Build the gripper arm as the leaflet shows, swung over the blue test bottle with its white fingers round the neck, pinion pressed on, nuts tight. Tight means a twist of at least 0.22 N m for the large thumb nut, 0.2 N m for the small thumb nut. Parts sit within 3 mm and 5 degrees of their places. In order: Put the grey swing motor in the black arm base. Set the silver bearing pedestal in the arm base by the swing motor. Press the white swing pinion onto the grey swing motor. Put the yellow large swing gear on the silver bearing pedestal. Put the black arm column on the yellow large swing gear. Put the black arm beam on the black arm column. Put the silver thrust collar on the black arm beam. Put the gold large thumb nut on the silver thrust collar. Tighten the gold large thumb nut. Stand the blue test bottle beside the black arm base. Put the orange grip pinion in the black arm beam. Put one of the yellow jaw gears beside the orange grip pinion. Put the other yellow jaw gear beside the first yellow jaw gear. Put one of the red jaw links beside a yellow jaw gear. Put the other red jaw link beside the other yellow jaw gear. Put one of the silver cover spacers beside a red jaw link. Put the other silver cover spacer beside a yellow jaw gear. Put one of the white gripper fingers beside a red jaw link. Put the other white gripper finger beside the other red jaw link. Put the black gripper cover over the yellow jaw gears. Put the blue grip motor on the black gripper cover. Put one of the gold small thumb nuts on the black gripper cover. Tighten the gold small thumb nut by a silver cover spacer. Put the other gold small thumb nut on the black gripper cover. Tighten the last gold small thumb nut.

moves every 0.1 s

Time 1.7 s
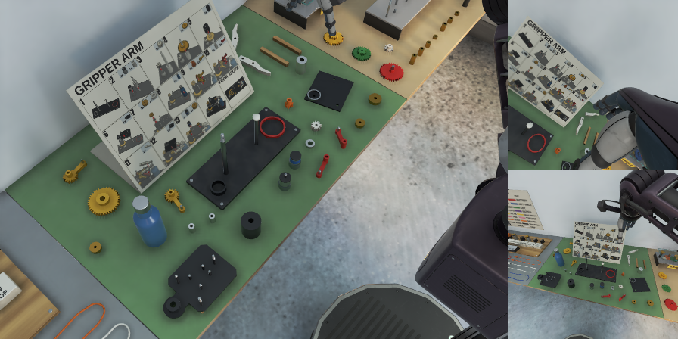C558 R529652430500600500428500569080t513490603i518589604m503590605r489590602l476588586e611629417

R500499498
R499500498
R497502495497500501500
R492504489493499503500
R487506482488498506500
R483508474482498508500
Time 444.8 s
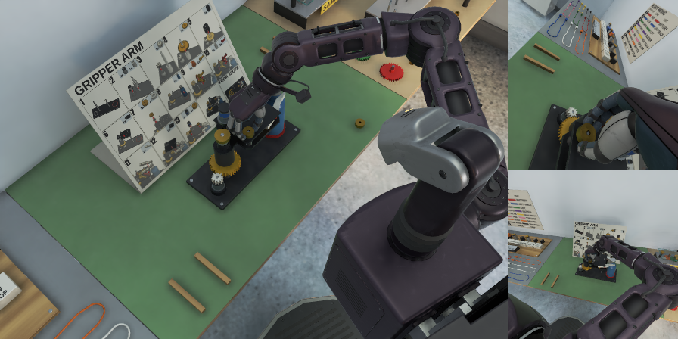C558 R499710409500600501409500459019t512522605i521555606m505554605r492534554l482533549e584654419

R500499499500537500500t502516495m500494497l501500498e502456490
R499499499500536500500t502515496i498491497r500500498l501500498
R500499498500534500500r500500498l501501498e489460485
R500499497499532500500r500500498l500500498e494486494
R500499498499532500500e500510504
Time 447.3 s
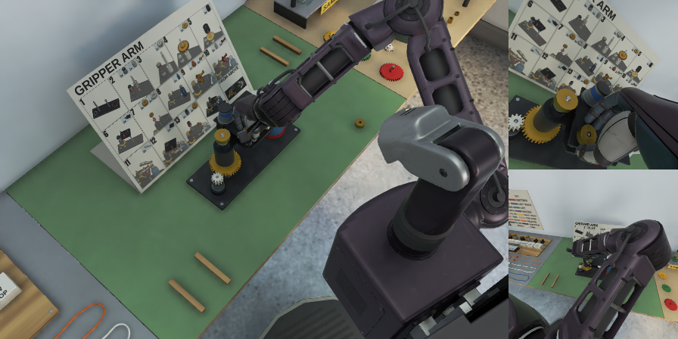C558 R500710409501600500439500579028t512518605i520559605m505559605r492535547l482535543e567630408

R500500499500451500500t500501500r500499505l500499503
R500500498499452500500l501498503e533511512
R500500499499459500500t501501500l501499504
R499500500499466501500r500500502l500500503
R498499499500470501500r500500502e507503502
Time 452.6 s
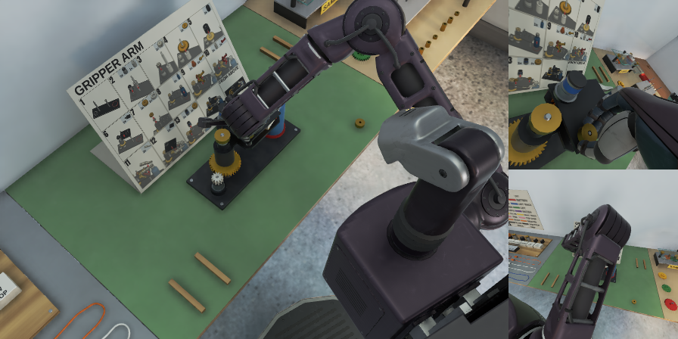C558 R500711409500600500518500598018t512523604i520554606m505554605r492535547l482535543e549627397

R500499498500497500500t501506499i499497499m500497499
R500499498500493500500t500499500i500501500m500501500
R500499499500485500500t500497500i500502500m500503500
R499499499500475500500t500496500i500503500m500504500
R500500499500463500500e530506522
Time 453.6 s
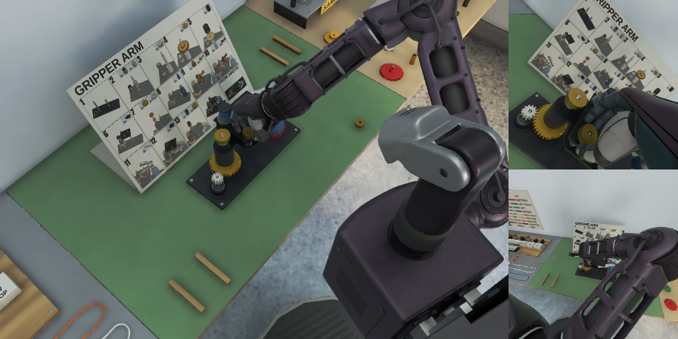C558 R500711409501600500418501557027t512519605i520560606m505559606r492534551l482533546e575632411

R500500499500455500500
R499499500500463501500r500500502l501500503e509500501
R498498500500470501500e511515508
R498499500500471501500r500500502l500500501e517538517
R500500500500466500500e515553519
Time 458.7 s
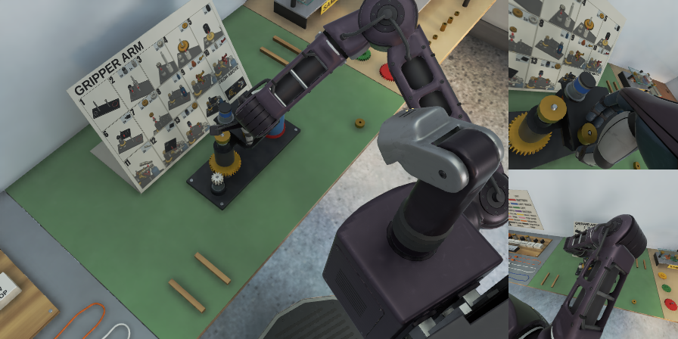C558 R500710409500600500493500600034t512516604i520563605m505563605r492534552l482534546e556631404

R500497499500496499500r500500503l500500502
R499494499501491498500r500500502l500500501
R499495499501484496500r500500502l501500501
R499498499501479495500
R499500499502475495500l500500501e510496503
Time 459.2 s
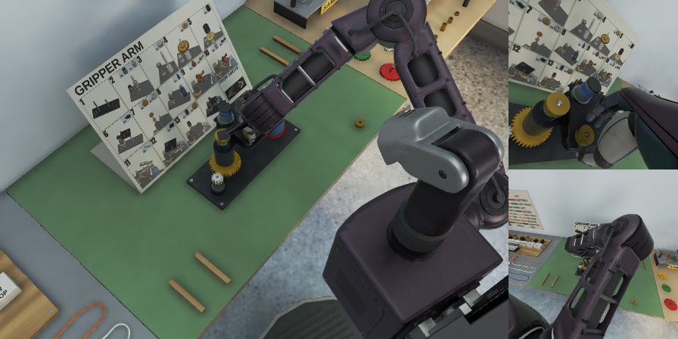C558 R499709409506600502467500594034t512516604i520562605m505563605r492534555l482533548e559630405

R500500499503473495500l500500501e514501507
R500499498503472495500l500500501e517507511
R499499498503472495500
R499499498504472495500l500500501
R500499498505472496500
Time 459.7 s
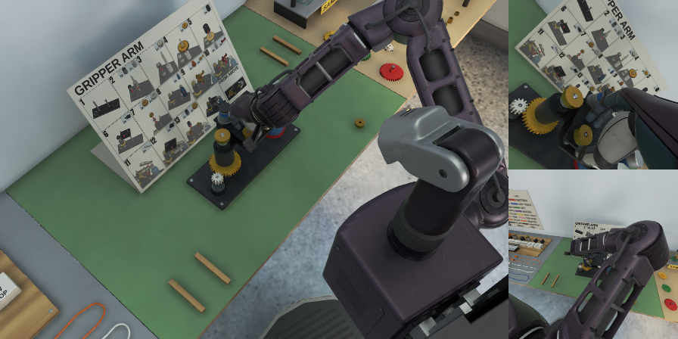C558 R499708409512598514425500566034t512516604i520562605m505563605r492534555l482533550e566631408

R500499498505472496500
R500500498506472497500
R500500498506472498500e513497502
R501500498506472498500
R501499497506472498500
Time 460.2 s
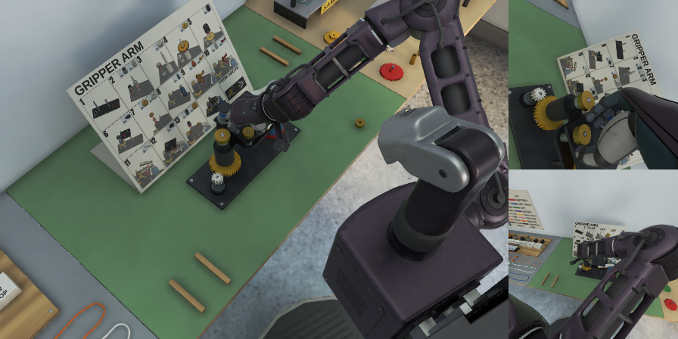C558 R500708409505595529402500519033t512516604i520562605m505563605r492534555l482533550e574630410

R501499498506472499500
R501499498506473500500e517505506
R501500499506473501500
R501500499506472502500e514503503
R501500499506472502500e511500501
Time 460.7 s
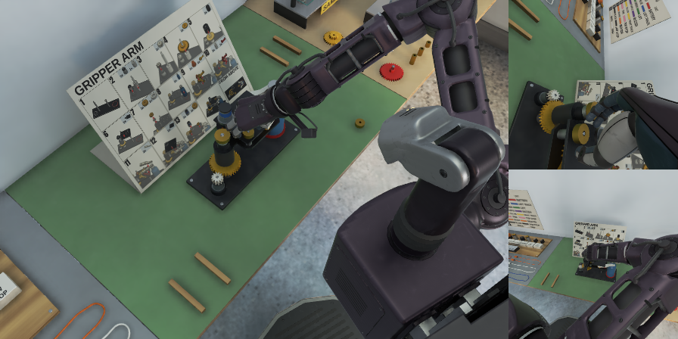C558 R500708409486591538405500467033t512516604i520562605m505563605r492534555l482533550e581631412

R502500499506472502500
R501500499506472503500
R500499499505476504500
R500499499504479504500e491489492
R501500500503479503500e499501500
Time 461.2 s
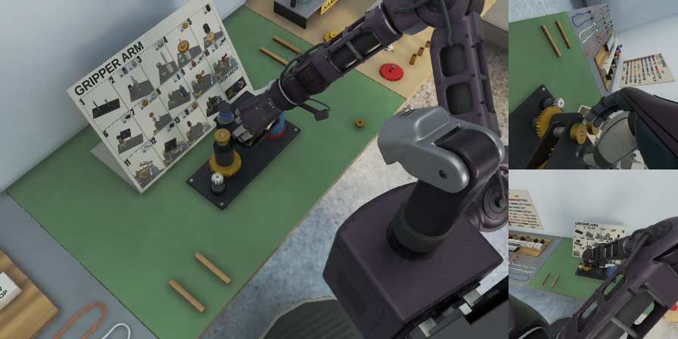C558 R500708408463586535430499429033t512516604i520562605m505563605r492534555l482533550e579624407

R503501500503476503500
R503502500503473504500e503512508
R501501500503472506500e506519512
R501501501503473506500e507524514
R501501501502474506500e506526513
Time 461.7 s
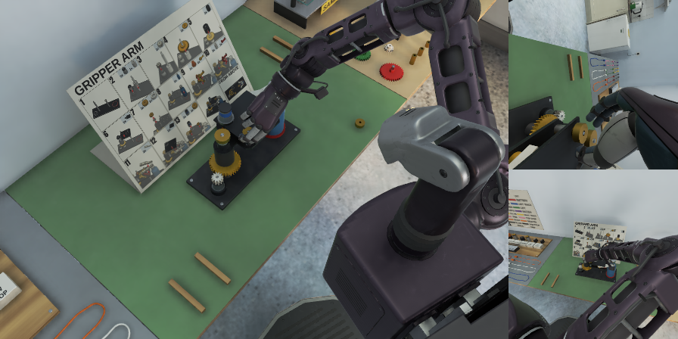C558 R500708409442580516472499404033t512516604i520562605m505563605r492534555l482533550e581632412

R501501501502476505500e503526512
R500501500501480504500
R500500500500485503500e500517506
R500500499500492502500
hold
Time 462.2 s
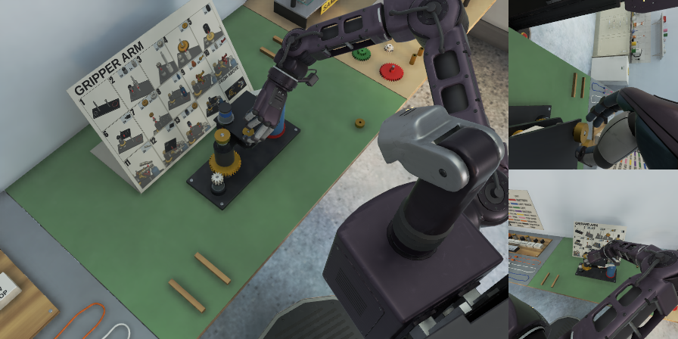C558 R501709409435576500499500400033t512516604i520562605m505563605r492534555l482533550e582642416

hold
hold
Rt501499501i500502501m500498499
Rt500492501i498510501m499488493
Rt500483501i496519501m499476477
Rt500477499i495521499m500477468
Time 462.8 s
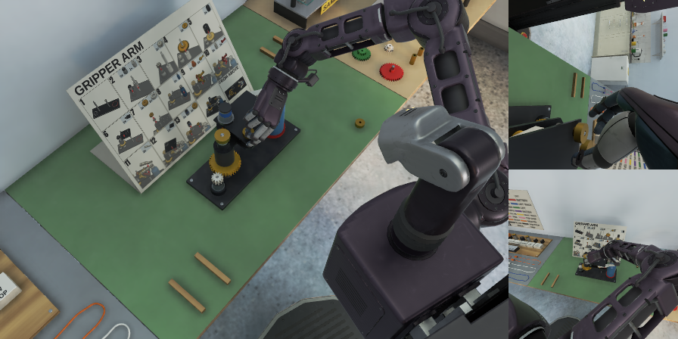C558 R501709409435576500499500400043t512504606i517578607m504544590r492534555l482533550e582642416

Rt501481498i495516497m501488470
Rm501498482
Rm500499492
Rm500499495
Rt500503501i500498501
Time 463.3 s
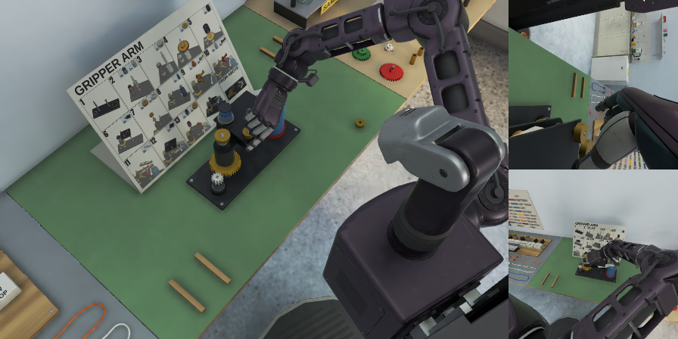C558 R501709409435576500499500400060t513490603i513589604m505536564r492534555l482533550e582642416

Rt500516501i500489501
Rt500515501
Rt500511500i500487500
Rt499508499i499488500
Rt499512500i499487500
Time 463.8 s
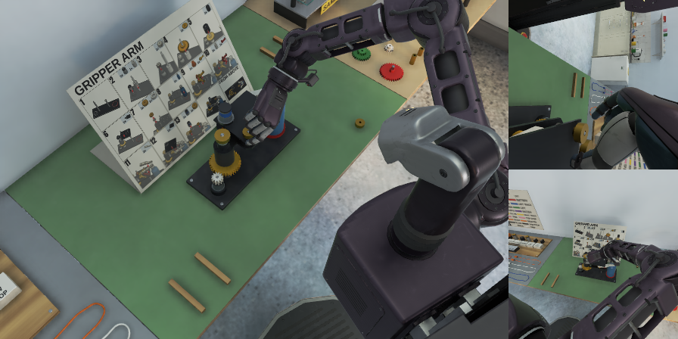C558 R501709409435576500499500400032t513508604i513570605m505536563r492534555l482533550e582642416

Rt500504500i500498500
Rt501508500i501495500m500500498r500500499l501500499
Rt500502500i500496500m500500499r500500501l501500500
hold
Rt500502500i500496500r500500501
Rt500501500i500499500
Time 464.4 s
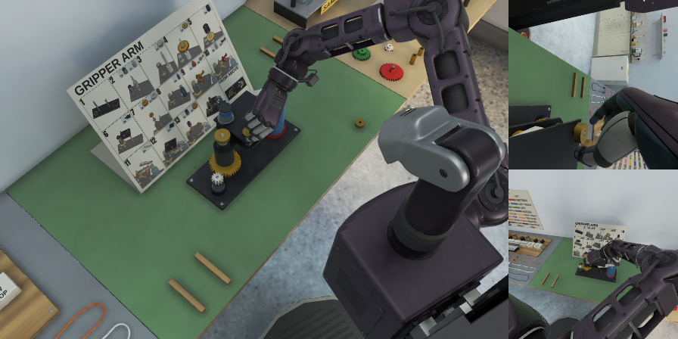C558 R501709409435576500499500400020t513516605i513562605m505536562r492534556l483533550e582642416

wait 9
R499501499
R499503499e502506502
R499505498e503509503
R500505498e503509503
R500504499
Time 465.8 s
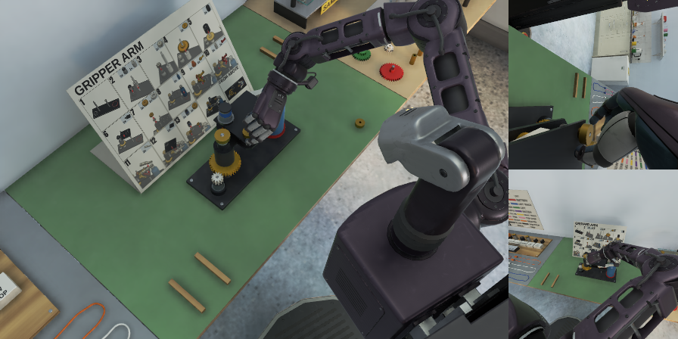C558 R500711409436576500499499400020t513516605i513562605m505536562r492534556l483533550e583645417

R500501499
hold
hold
R499499499500493500500t500501500i500499500e496506501
R499499500500488500500t500505499i500495499r500500499e493511502
R499500500500491500500t500501500i500499500
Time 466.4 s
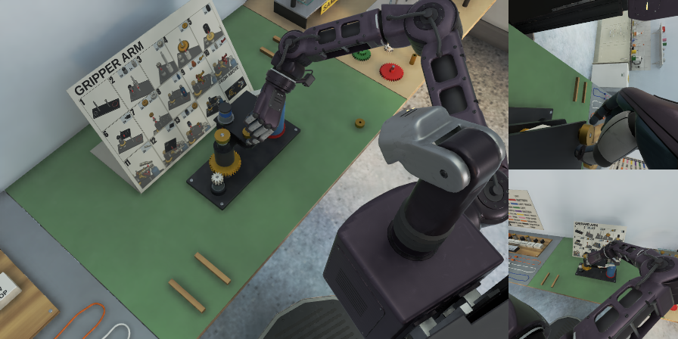C558 R500711409436576494508499400018t513517605i513561605m505536562r492534556l483533550e581648418

hold
R500499498501499500500
hold
Rt500505500i500495500
hold
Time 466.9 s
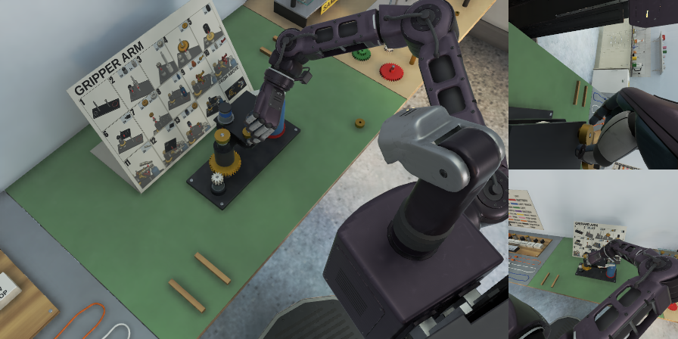C558 R500711409436576493511500401017t513518605i513560605m505536562r492534555l483533550e581648418

Rt500505500i500495500
R500500499t500501500i500495500
Rt500506499i500494499
Rt502521493i503480493m500500498r500500498l500500498
Rt504533485i506469484m500500497
Rt505536482i507466481r500500497l500500498
Rt505536482i507466481m500500497l500500498
R500499499500501500500r500500498
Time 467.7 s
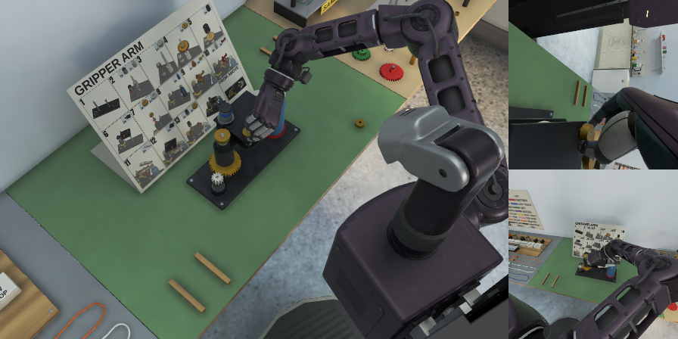C558 R500711409436576493511500401009t512523604i513554605m505536559r492534552l482533547e581648418

R499499498500507500500m500500497r500500498l500500498
R499499497500513500500r500500498
R500499497500516500500
R500499497500516500500m500500498r500500498l500501498
R499499498500510500500
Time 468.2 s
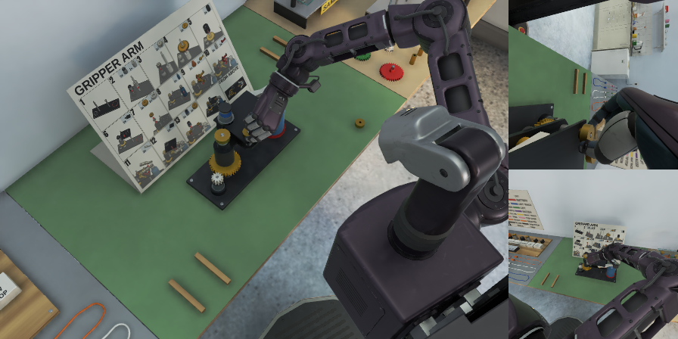C558 R500711408436576506490500400009t511523604i513554605m505536555r492534550l482534545e586646418

hold
Rt508537481m500501499r500501499l500501499
hold
R500499499501502500500
R500499498501508500500
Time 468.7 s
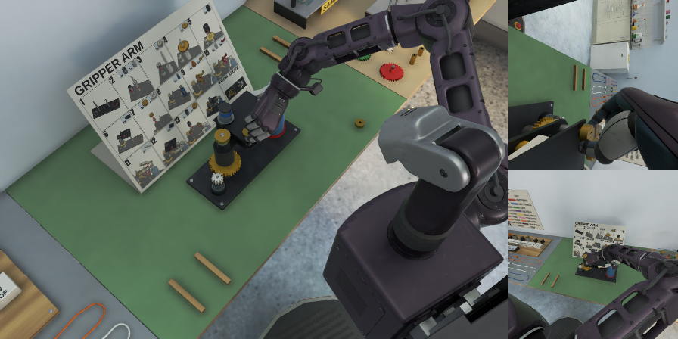C558 R500711408436576508487500401010t511523604i513554605m505537554r492534548l482535543e586645418

R499499498500514500500m500501499r499501499l500500499
R499499498500516500500
R499499498500516500500
R499499498500510500500
hold
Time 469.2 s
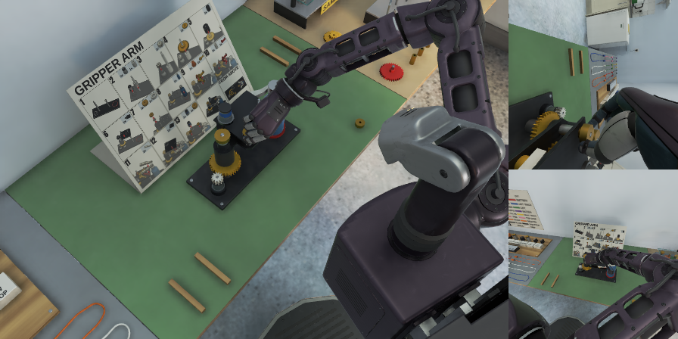C558 R500711408440576523464499407010t511523604i513554605m505538553r491535547l482535543e589642417

hold
R502499498
R501499498501501500500
R501499497501507500500
R501499497500512500500
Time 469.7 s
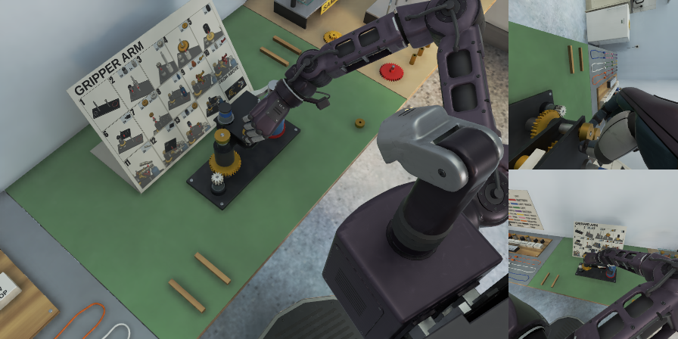C558 R500711409441576526460500409009t511524604i513554605m505538553r491535547l482535543e590641416

R501500497500509499500
Rt509536481i507467482r500501499
R502499498500501500500
R502499498
hold
